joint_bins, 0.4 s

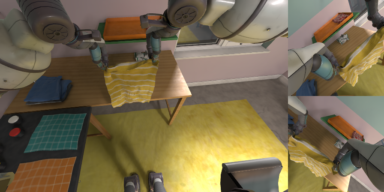R joints 104 51 -81 134 67 -86 72, 520 -91 457, -3 0 -100, 98 18 -3, 0, tips 21 53 151, 28 70 154, 6 67 153. L joints 68 49 -45 136 57 -103 58, 523 140 430, -3 0 -100, -99 16 3, 0, tips 23 -55 150, 29 -75 154, 6 -71 153. Torso joints 559. Base. Head -6 54. Camera 113 -7 749, 58 -6 -81, -10 -100 0

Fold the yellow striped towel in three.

119 128 121 131 117 132 131 0 128 128 128 128 128 128 128 128 128 121 138 109 131 116 146 134 0 128 128 128 128 128 128 128 129 128 127 128 128 128 128 128
